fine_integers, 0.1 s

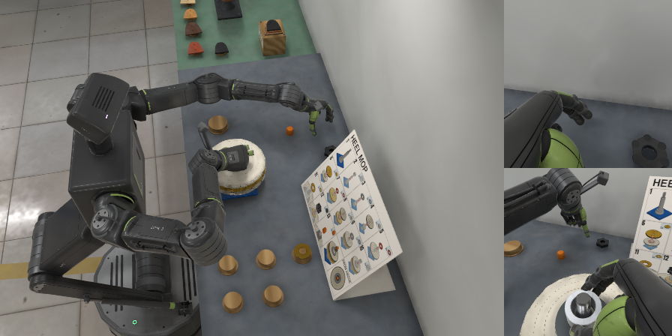R 396 41 969, -4 59 -81, 100 7 1, 41, tips 16 21 124, 23 77 125, 6 77 125, -10 43 56, -22 42 51. L 730 186 883, 19 -23 -95, -78 -63 -1, 70, tips 15 -4 124, 24 -89 125, 6 -89 125, -10 -40 66, -21 -39 60. Base. Camera 336 -920 2182, 7 59 -80, 99 -15 -2
39634,4129,96883,-17839,-19170,-5919,4129,1552,2067,12418,2345,7719,12531,610,7674,12463,-1034,4319,5606,-2196,4155,5081,72999,18597,88332,26944,-12862,4191,7008,1483,-406,12392,2357,-8936,12516,636,-8893,12537,-1000,-3999,6599,-2149,-3872,5997,0,0,0

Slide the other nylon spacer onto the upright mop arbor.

39741,4142,95886,-17842,-19171,-5929,2638,1953,6133,10828,2125,5420,11940,534,5789,11867,-1073,4271,5575,-2138,4115,5099,73001,18562,88338,26952,-12871,4176,7011,1489,-415,12394,2355,-8954,12515,633,-8910,12539,-1006,-4010,6576,-2127,-3868,6004,2,1,1
